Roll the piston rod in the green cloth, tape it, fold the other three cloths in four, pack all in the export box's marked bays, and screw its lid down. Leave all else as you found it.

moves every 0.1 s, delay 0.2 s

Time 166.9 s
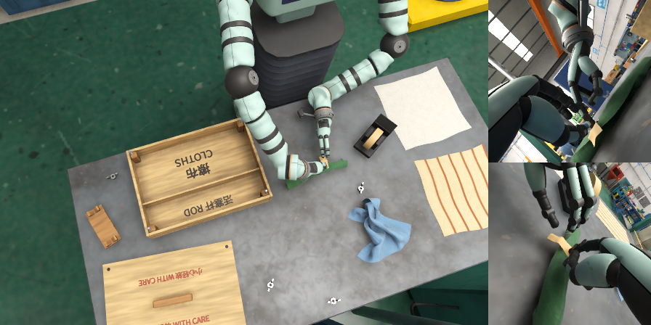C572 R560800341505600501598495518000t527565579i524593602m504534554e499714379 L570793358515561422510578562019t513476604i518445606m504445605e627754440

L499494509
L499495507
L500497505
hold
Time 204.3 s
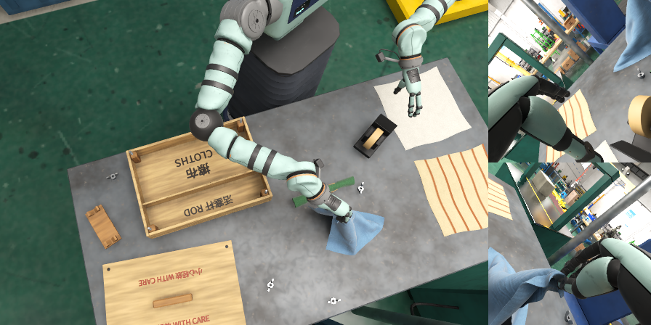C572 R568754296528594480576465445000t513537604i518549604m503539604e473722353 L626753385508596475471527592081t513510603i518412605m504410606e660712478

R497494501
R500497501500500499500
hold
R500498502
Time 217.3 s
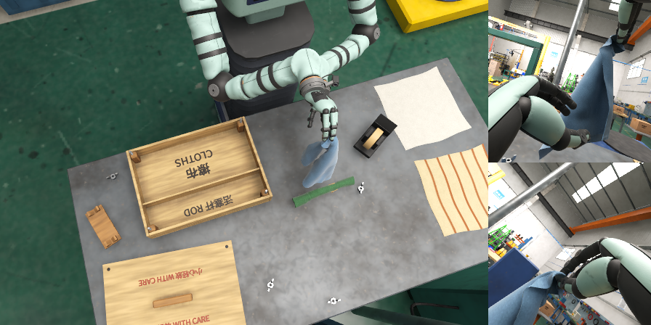C572 R553706337515553416510415448000t513538603i518550604m503539604e484747394 L556746361456521413423541549032t513483604i517438605m503438605e607766460

hold
hold
hold
hold
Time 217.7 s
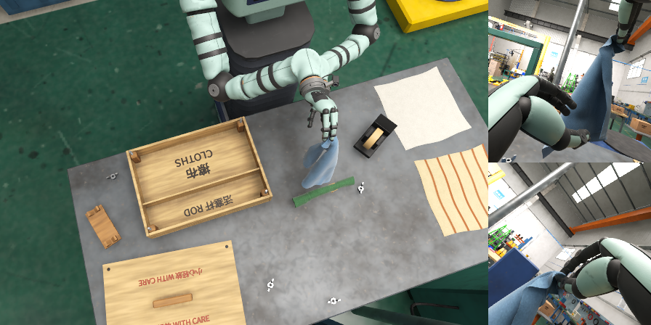C572 R553706337515553416510415448000t513538603i518550604m503539604e484747394 L556746361456521413423541549032t513483604i517438605m503438605e607766460

hold
hold
hold
hold
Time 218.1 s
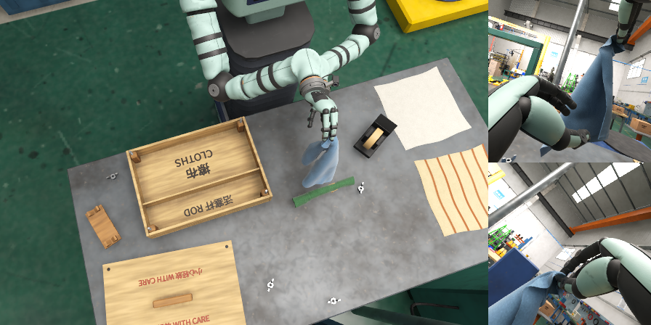C572 R553706337515553416510415448000t513538603i518550604m503539604e484747394 L556746361456521413423541549032t513483604i517438605m503438605e607766460

hold
hold
hold
hold
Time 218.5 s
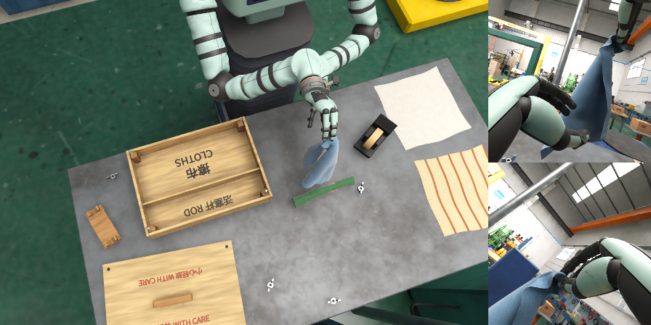C572 R553706337515553416510415448000t513538603i518550604m503539604e484747394 L556746361456521413423541549032t513483604i517438605m503438605e607766460

hold
hold
hold
hold
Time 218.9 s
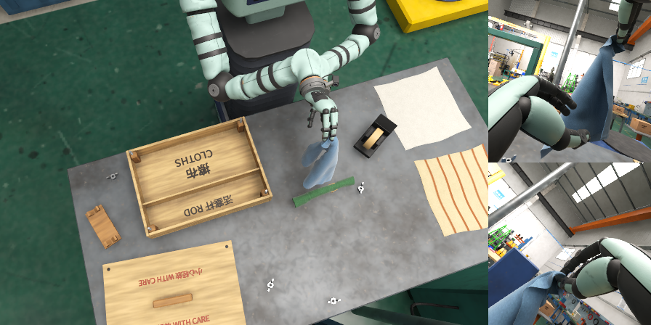C572 R553706337515553416510415448000t513538603i518550604m503539604e484747394 L556746361456521413423541549032t513483604i517438605m503438605e607766460

hold
hold
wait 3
L498499498t500499500i500502500m500502500
L495499493t500496500m500501500
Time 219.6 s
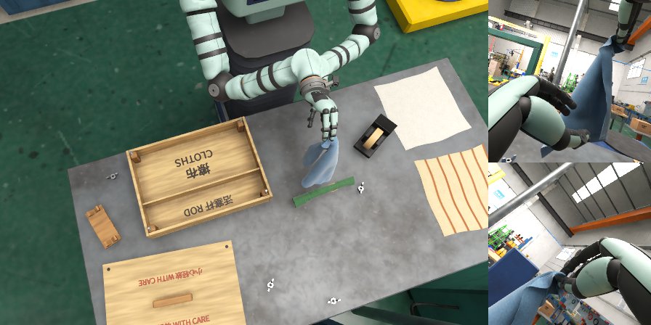C572 R553706337515553416510415448000t513538603i518550604m503539604e484747394 L556746361456521413423541549032t513483604i517438605m503438605e607766460

L492500488t500498500i500501500e487502492
L491501486t500499500e482504493
L490502485t500496499i500503500m500502500
L490502484t500501500i500501500m500501500
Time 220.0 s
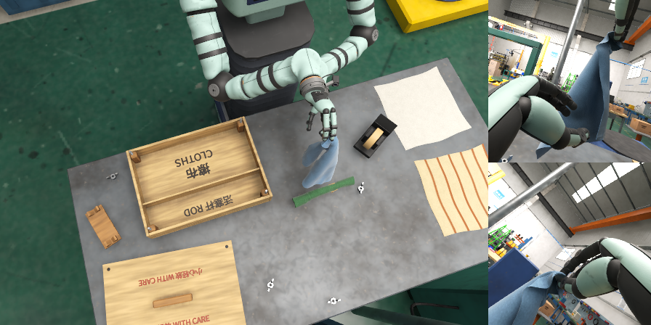C572 R553706337515553416510415448000t513538603i518550604m503539604e484747394 L553747357456521413423541549028t513481604i517440605m503439605e602767457

L490502484t500497500i500502500
L491501485t500500501m500501500
L491501485t500498500i500501500m501500500
L491501485499500499500t500494499i500504499m500502500
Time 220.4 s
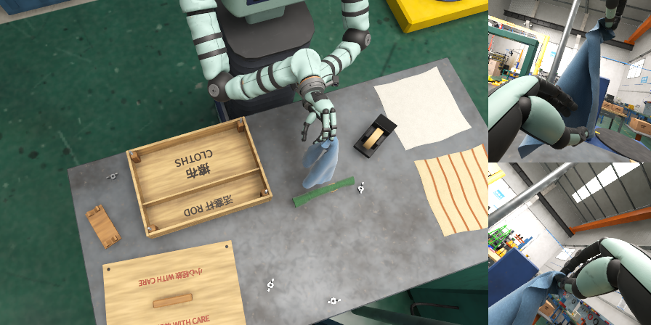C572 R553706337515553416510415448000t513538603i518550604m503539604e484747394 L549748349456521413423541549026t513479604i517441605m503441605e597766452

L493501489t500499500i501500500m500499500
L495500494500500500500t500496499i500502500m500501500
L498499498t500503501i500499501
hold
